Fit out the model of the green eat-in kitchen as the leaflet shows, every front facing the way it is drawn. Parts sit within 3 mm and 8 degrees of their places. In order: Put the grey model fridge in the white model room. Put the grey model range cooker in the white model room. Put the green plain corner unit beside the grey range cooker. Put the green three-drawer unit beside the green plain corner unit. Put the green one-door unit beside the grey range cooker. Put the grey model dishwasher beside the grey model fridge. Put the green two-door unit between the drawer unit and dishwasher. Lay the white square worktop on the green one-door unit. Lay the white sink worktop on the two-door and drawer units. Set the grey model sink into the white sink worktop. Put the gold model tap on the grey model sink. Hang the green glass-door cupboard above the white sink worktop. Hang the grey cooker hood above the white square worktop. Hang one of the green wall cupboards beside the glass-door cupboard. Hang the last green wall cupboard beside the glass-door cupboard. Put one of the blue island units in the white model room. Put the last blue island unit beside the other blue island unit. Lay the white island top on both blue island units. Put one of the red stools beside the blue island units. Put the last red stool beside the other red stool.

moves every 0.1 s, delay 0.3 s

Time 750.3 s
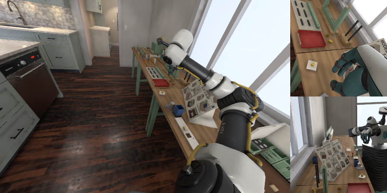C537 R549554392496599514550490586014t515532624i524561625m506562625r490540566l479539560e594544314 E455530

R503519516500500501500t500490500i500510500m500510500
R505531526499499502500
R507535532499499502500
R508537536499499503500
R508537537500499503500
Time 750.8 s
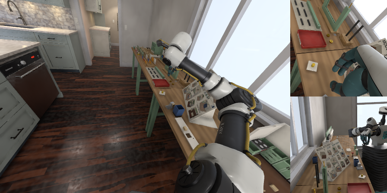C537 R550558395496599513550490586022t515529624i524565625m506566625r490540566l479539560e593546315 E455530

R507537537500499504500
R507540537499499504500
R507540535499499504500
R507541532500499503500
R506540526500499503500
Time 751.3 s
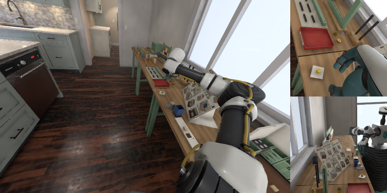C537 R553577412491599511549495587034t515522624i524571625m506571625r490540566l479539560e590537315 E455530

R505536519500499503500
R504530511
R503523505
R502513500
R500504498500500501500
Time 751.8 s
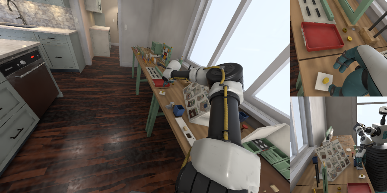C537 R557597426486599508548500588034t515522624i524571625m506572625r490540566l479539560e574529323 E455530

hold
hold
hold
hold
hold
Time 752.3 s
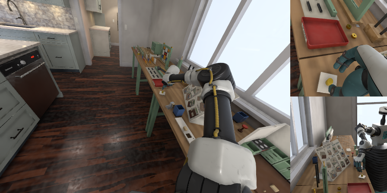C537 R557604428484598508548500588034t515522624i524571625m506572625r490540566l479539560e571530325 E455530

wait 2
R501507496
R501516497
R501523497
R500520498
R499515497
R500511497
R500505497
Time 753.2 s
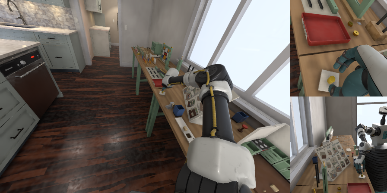C537 R557610428484598508547500588034t515522624i524571625m506572625r490540566l479539560e569532326 E455530

hold
hold
hold
Rt500505500i500495500m500495500
hold
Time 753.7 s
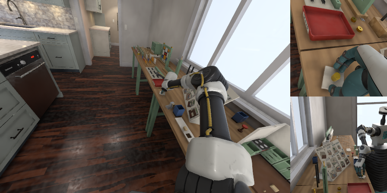C537 R557616428484598508547500588034t515522624i524571625m506572625r490540566l479539560e568534327 E455530

Rt500505500i500495500m500495500
Rt500504500i500495500m500495500
Rt500503500i500495500m500495500
Rt500504500i500495500m500495500
Rt500504500i500495500m500495500
Rt500504500i500495500m500495500
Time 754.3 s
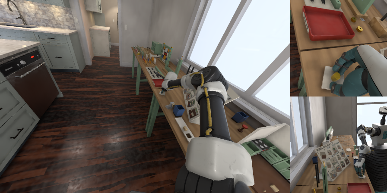C537 R557616428484598508548500588020t515529624i524564625m506564625r490540566l479539560e568534327 E455530

Rt500504500i500495500m500495500
Rt500499500i500494500m500499500
Rt500503499i499498499m500498499
Rt501509497i499497498m500496497r500500498l500500498
Rt501511497m500496498r500500497l501500497
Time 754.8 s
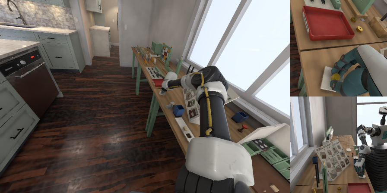C537 R557615428484598508548500588010t515532625i524557626m506558626r490540566l479539560e568534327 E455530

Rr500500497
R500492497i499496499r500500497l501501497
R500483497m500495498r500500497
R501470495500501500500r500500497l500500498
R502458490500502500500i499495498r500500497l500500498
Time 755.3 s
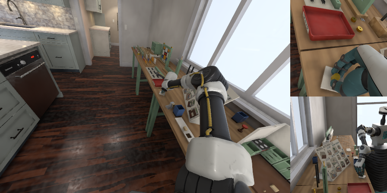C537 R557616428484598508548500588008t515534624i524557625m506558625r490540563l479539557e568534327 E455530

R503448485500504500500t501509497m499495498l500500498
R505444479500505500500t501510497r500501497l500501498
R506444475500505500500t501512496i499495498m499494497l500501498
R506445472500505500500i499494498
R507447472500505500500r500501499l500501499
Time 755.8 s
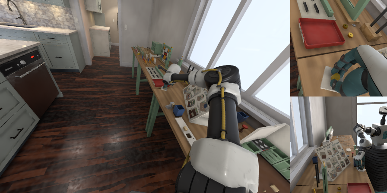C537 R558599425485598509551500586008t515534624i524557625m506557625r490540559l479540553e576531323 E455530

R507448472500504500500
R506452474499503499500r499501499
R505458477499503499500
R504469484
R502483491
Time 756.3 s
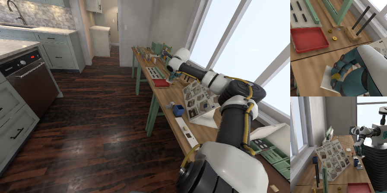C537 R561573413485598511557500582007t515535624i524556625m506557625r490542557l478542551e591538315 E455530

Rt500507498i499496499m500496498r500501499
hold
hold
hold
hold
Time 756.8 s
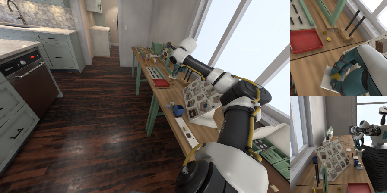C537 R562564409486599510559500581008t515534624i524556625m506558625r490542556l478542551e593538313 E455530

B499502497
B496509488
B492519474
R500495494 B489530459
B486540446
B483547436
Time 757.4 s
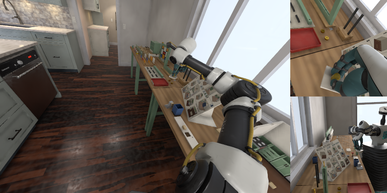C538 R562564408486599510559500581008t515534624i524556625m506558625r490543556l478542551e592537313 E455530

B481552429
B480555424
B481557423
B481555425
B482551430
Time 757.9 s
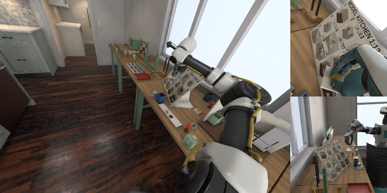C537 R562563408486599510559500581008t515534624i524556625m506558625r490543556l478542551e591538318 E455530

B484544439
B487537449
B490527462
B493517477
B497507491
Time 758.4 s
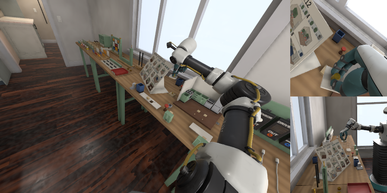C537 R562563409486598510559500581008t515534624i524556625m506558625r490543556l478542551e592538318 E455530

hold
hold
hold
hold
hold
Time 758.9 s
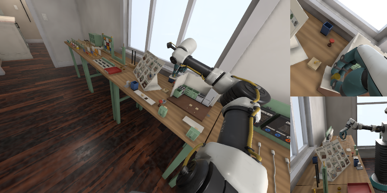C537 R563564409486598510559500581008t515534624i524556625m506558625r490543556l478542551e593538313 E455530

hold
hold
R512499502500502500500t499507498i498495498m500496499
R524498505501504499500
R536492508501507499500
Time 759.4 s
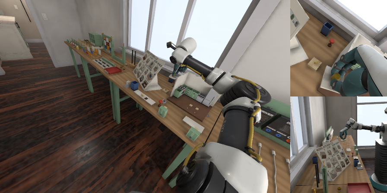C537 R562563409486599510559500581008t515534624i524556625m506558625r490543556l478542551e593538313 E455530

R541487509501509499500
R544493510501511498500
R542508509501511498500
R535524508501510498500
R526534507501508498500t501510497i499495498m500495497
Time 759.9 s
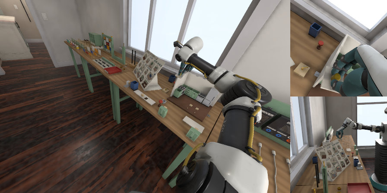C537 R576561413488599512567499574008t514534624i523556625m506558626r490543556l478542551e593538313 E455530

R517541505501507499500t501508498m500495498
R511545504501506499500i499496498m500496498
R505544504501505499500t500508498
R499539503501504499500i499496499
R495530502
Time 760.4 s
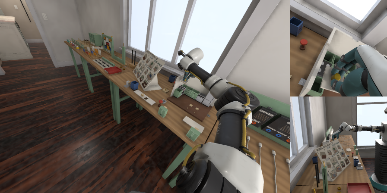C537 R590576418492599514577497564008t515534624i523556625m506557625r490543556l478542551e592546315 E455530

R493522501t500509497i499495498m500495498
R496511499t500508498i499495498
R498503497500500500500t501510497i499495498
R500498497t500508498i499496499m500496498
hold
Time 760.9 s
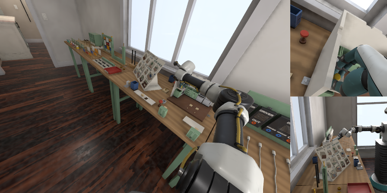C537 R589592420494599516580495560008t514534624i523556625m506558625r490543556l478542551e591548316 E455530

hold
hold
R499499499499500500500
R496501501498501500500
R496503501
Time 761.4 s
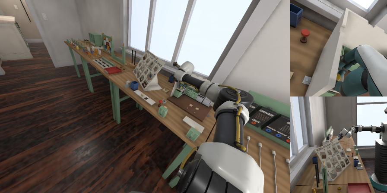C537 R589593420494599515580495560008t514534624i523556625m506558625r490543556l478542551e591547316 E455530

R497505499t501509497i499495498m500495498
R500507497t501508497m500496498
R501506497t501508498
R500504497t500508498
Ri499496499
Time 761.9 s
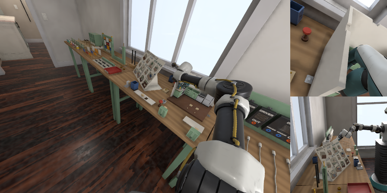C537 R588595422495599514580496560008t515534624i523556625m506558625r490543556l478542551e587540318 E455530

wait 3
Rt500504499i499498499m500498499
Rt500499500i500500499m500499500
Rt500498500i500502500m500502500
Rt500496500i500504500m500504500
Rt500492500i500511500m500509500r500499502l500499501
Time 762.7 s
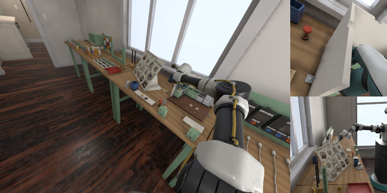C537 R588597422494599514580496560008t515534624i523557625m506558625r490543556l478542551e587541318 E455530

Rt500494500i500509500r500498506l500500503
Rt500497500r500499504l500499503
Ri500501500l501498506
R500493497r500498503
R501486497r500498504l500500503
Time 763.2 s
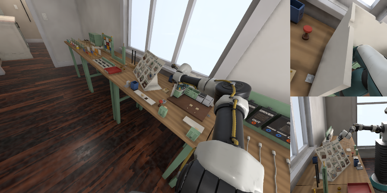C537 R588597422494599514580496560026t514526624i524567625m506567625r490541560l478541553e587541318 E455530

R501478495l500500502
R501474492r500500502
R501479491
R501488493r500501501
Rr500501501
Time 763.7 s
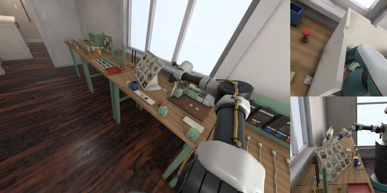C537 R588592421495599514580496560026t514526624i524567625m506568625r490539564l478539559e588540318 E455530

Rr500501501
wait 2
Rt501496501i500506501m500496498
Rt500485503i498518503m499484486
Rt500472501i495528501m499476467
Rt500469497i495529497m501482457
